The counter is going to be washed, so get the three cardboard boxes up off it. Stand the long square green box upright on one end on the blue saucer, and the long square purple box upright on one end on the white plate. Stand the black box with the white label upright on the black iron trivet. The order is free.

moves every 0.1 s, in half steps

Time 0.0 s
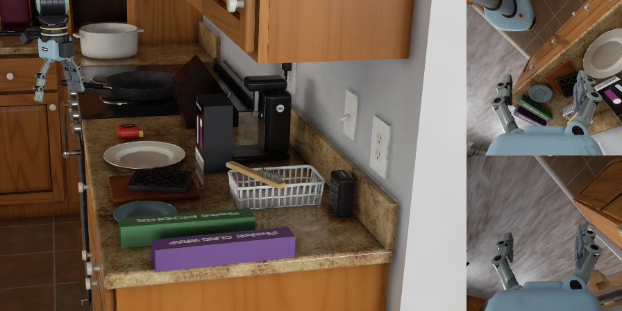C519 R368644544499600500553500585104e303603585 L396626710500600500553500585104e371551783

L500500500500500500470
L502498498500496498500
L510496494499490496500
L526492485495486493500
L547488473494484490500
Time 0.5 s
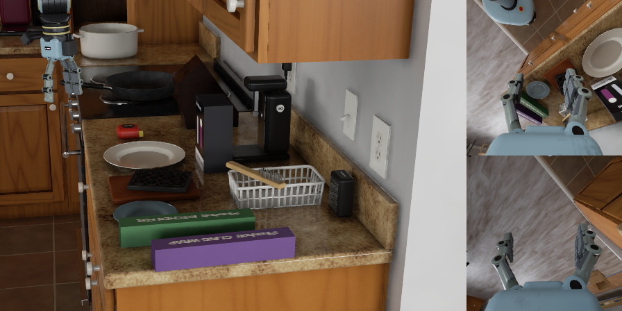C519 R368644544499600500553500585104e303603585 L400625708504600498547500588074e370556783

L568482459492484490500
L583478448492482490500
L592476444492482490500
L593476440492482490500
L593478438492482490500
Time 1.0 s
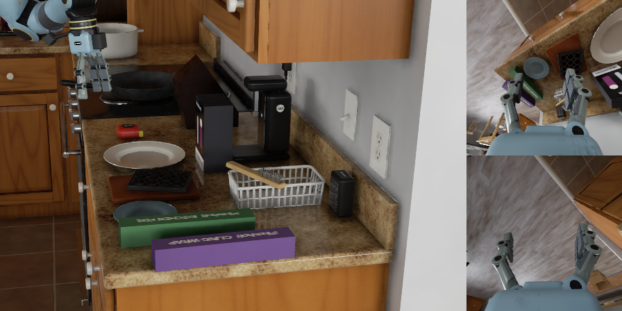C519 R369644544499600500553500585104e303603585 L422620694511599492532504595074e369588761

L593478438492482490500
L593478438494480490500
L594480436496478489500
L592482434498478489500
L588480433500476492500
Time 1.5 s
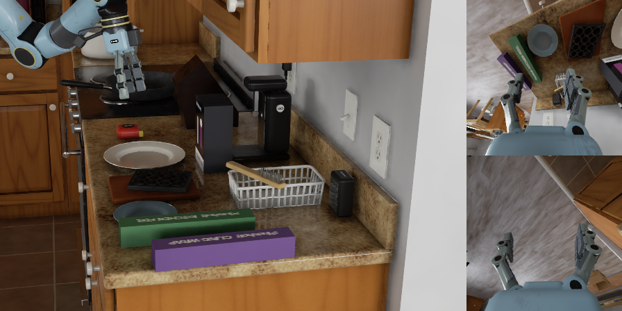C519 R369644544499600500553500585104e303603585 L446615677519598490515507599074e379599727

L586476433502476492500
L586472433502478490500
L586470433504480491500
L584466434506480491500
L581464436506480489500
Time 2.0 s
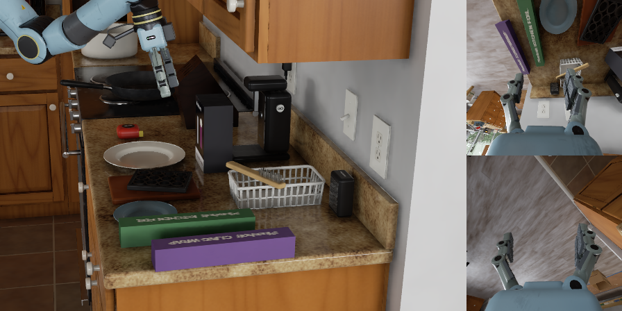C519 R369644544499600500553500585104e303603585 L468608660525597498496503600074e390589697

L577464437506480489500
L567468445506482491500
L557472455506482491500
L541478470504484491500
R498498502 L524486483500486490500
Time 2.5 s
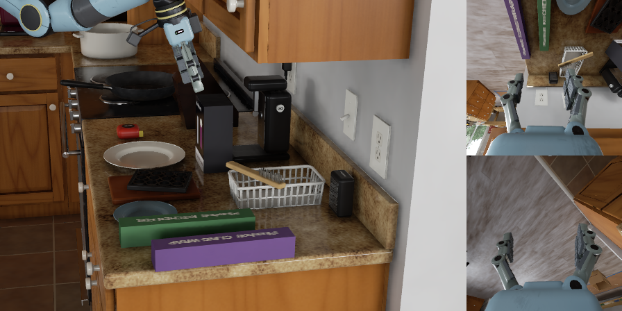C519 R369644544499600500553500585104e303603585 L483601647531595507481499598074e398571680

L510494494500490492500
L504498501499494496500
hold
hold
hold
R500502500 L498502502
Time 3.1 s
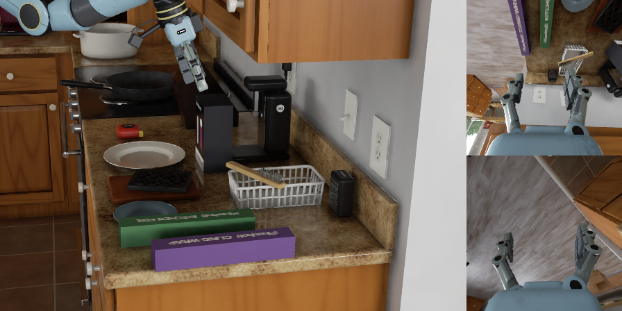C519 R368644544499600500553500585104e303603585 L484601647533594508478500597074e398570679

R500508500e500508500 L498508502e500510500
R500516500e500520500 L500516500e500518500
R498526502e500530500 L500526500e500528498
R500534500e500536500 L500534500e500536500
R500542500e500542500 L498542502e500542500
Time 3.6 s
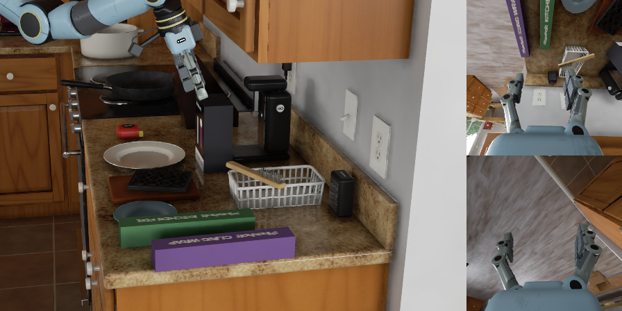C519 R368649544499600500553500585104e303608585 L484607647533594508478500597074e398576679

R500550500e500544500 L498548502e498546500
R498554502e498544502 L500552500e498548500
R498548502e498544502 L500548500e498544500
R498540502e500542500 L498542500e500542500
R500538500e500542500 L498540502e500542500
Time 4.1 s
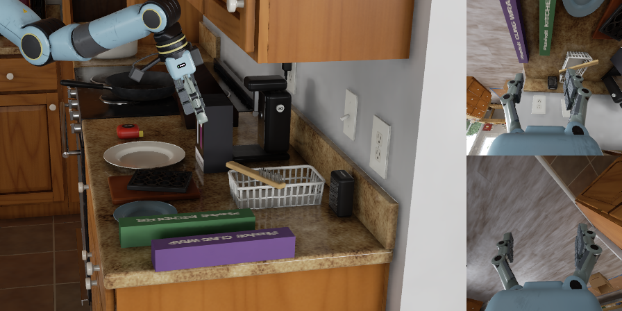C519 R368662544499600500553500585104e303620585 L484620647533594508478500597074e397587679

R500540500e500542500 L498540502e500542500
R500542500e500542500 L500542502e500542500
R500540500e500542500 L500540500e500540498
R498542502e500544500 L500542500e500542500
R498540502e500544500 L498540500e500542498
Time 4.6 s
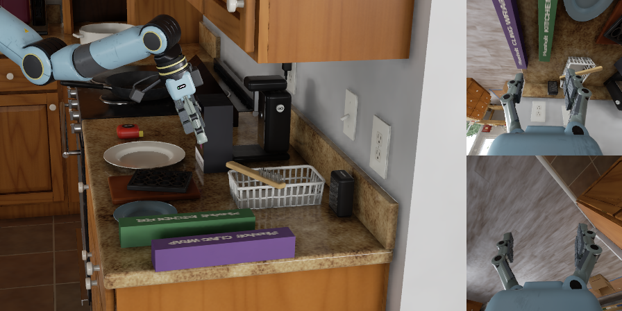C519 R368673544499600500553500585104e303631585 L484631647533594508478500597074e398598679

R498540502e500544500 L498540500e500542500
R500542500e500542500 L500540500e500544500
R500542500e500542500 L500542502e500544500
R500540500e500542500 L500540502e500542500
R500538500e500542500 L498538502e500542498
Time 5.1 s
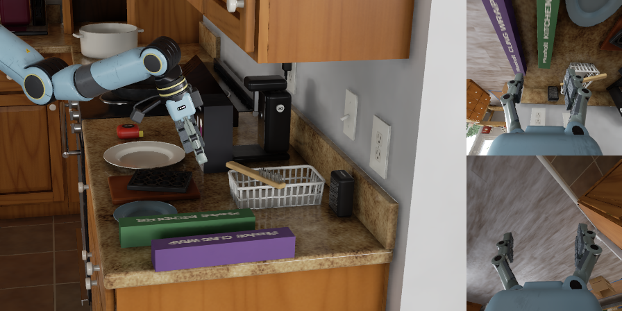C519 R368684544499600500553500585104e303642585 L484642647533594508478500597074e398610679

R498540500e500542500 L498540500e500542498
R498540500e500542500 L500540500e500542498
R500542502e500542500 L500542500e500542498
R500542502e500542500 L500540500e500544500
R500540502e500542500 L498540502e500544500
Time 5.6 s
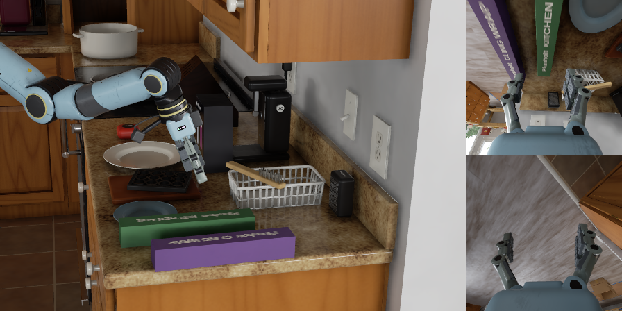C519 R368695544499600500553500585104e303653585 L484653647533594508478500597074e398621679

R498538500e500542500 L498540502e500542500
R498538500e500542498 L500538500e502542498
R500540500e500544498 L500540500e502544498
R500542500e502544500 L500542500e502546498
R500540500e502544500 L500542502e500546500
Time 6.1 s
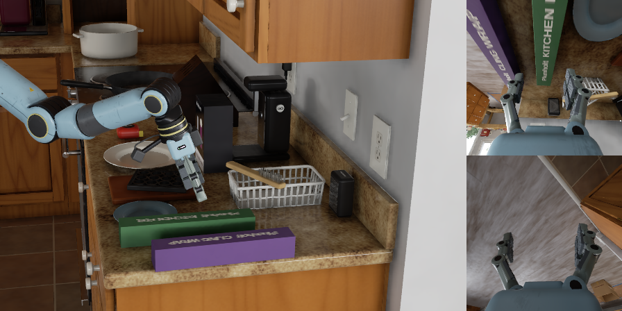C519 R368706544499600500553500585104e303664585 L484663647533594508478500597074e398633679

R500538500e500544500 L500538502e502544498
R500532500e502544498 L498532500e502542498
R500524500e502538498 L498522500e503536497
R500516500e502524498 L498514500e502522498
hold
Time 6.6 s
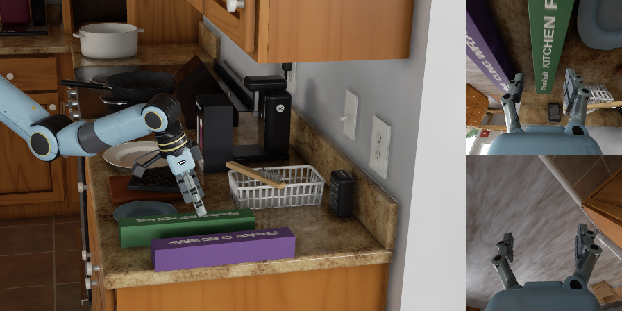C519 R368714544499600500553500585104e304674585 L484671647533594508478500597074e398642679

hold
hold
hold
hold
R498508502e500510500 L500508502e500510500
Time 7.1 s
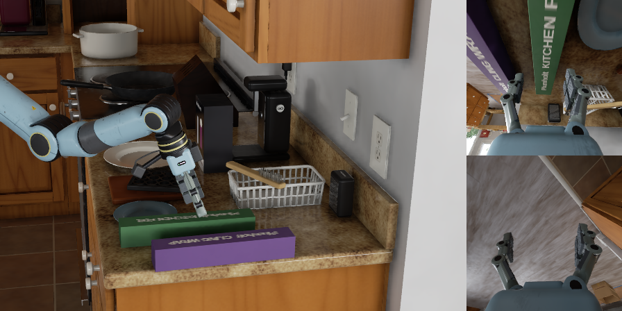C519 R369714544499600500553500585104e304674585 L484671647533594508478500597074e398642679

R498520502e500522500 L500520502e500522500
R498528502e500530500 L500528500e500530498
R500520500e500524500 L500520500e500524498
hold
R500498500
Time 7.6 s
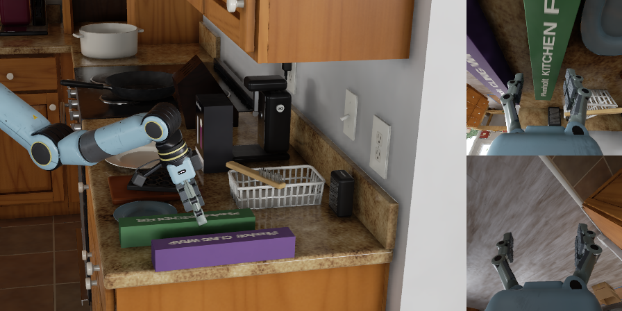C519 R368718544499600500553500585104e304679585 L484676647533594508478500597074e399648679

hold
L500500500
hold
L498492500
L494480499
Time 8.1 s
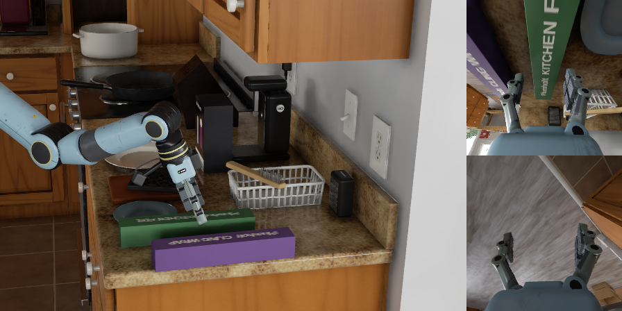C519 R368718544499600500553500585104e304679585 L484675647533594508478500597074e399647679

L492476498502500500500
L496484499
L500494500
hold
hold
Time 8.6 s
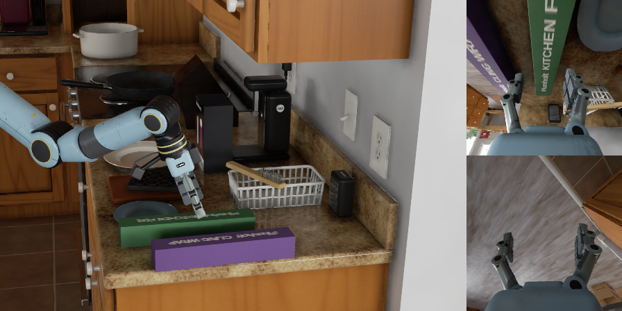C519 R368718544499600500553500585104e304679585 L483672647533594508478499597074e399646678

hold
L505516503
L513536505
L519552506
L519554506498502500500
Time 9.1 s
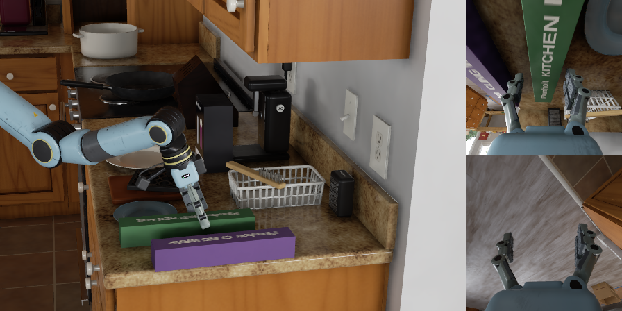C519 R368718544499600500553500585104e304679585 L486680648533594508478499597074e399646679

L515544505
L512532503
L506516499
hold
hold
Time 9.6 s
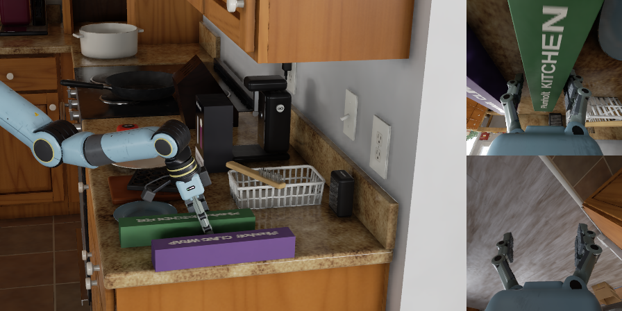C519 R368718544499600500553500585104e304679585 L488686648533594507478500598074e400646680

L498498502500500500460
L498500502500500500460
L500500500500500500460
L500498500500500500460
L500498500500500500460
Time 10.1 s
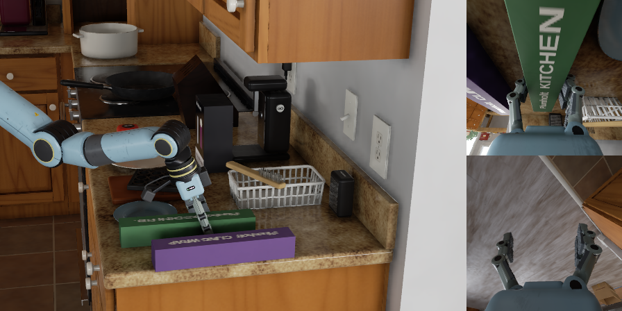C519 R368718544499600500553500585104e304679585 L488686648533594508478500598049e400646680

L498498500500500500490
L498498500500500500490
L498498500500500500490
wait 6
L498496502
hold
hold
hold
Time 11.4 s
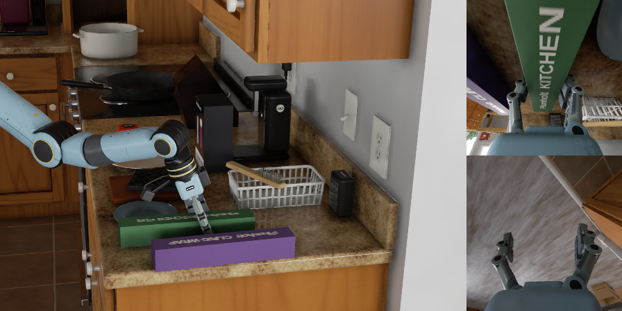C519 R368718544499600500553500585104e304679585 L488686648533594508478500598048e400646680

L500476500
L500454500500500498500
L498430502501500494500
L493418503502502490500
L491414504502504480500
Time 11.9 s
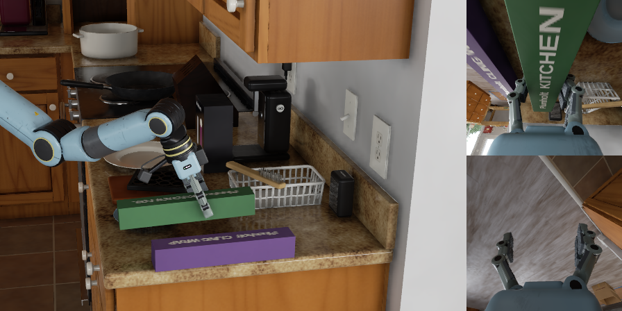C519 R368718544499600500553500585104e304679585 L488671649538592508479500598048e400645679

L488420508502506470500
L486432509503506466500
L485438511504508464500
L483444511504508462500
L481446512504506462500
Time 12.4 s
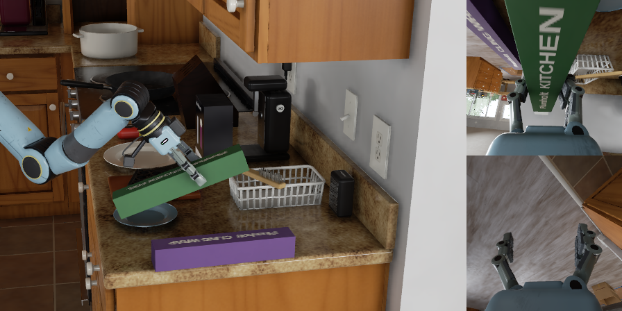C519 R368718544499600500553500585104e304679585 L484654651566575506487503599048e393657681

L479450514502506462500
L476452517502508464500
L471454520504508464500
L466456523504508464500
L461460528504508462500
